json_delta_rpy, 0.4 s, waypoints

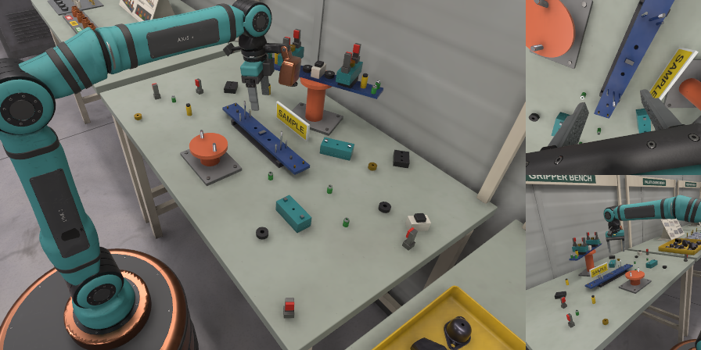R 639 79 190, 7 -9 -99, 71 71 -1, 78. Base. Camera 221 -806 787, 32 67 -67, 90 -44 0

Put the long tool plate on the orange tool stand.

{"arm": {"position": {"x": 25.6, "y": 43.2, "z": -104.8}, "rotation": {"roll": -3.5, "pitch": -4.5, "yaw": -36.2}}, "base": {"forward": 0.0, "left": -0.3, "turn_left": 0.0}}
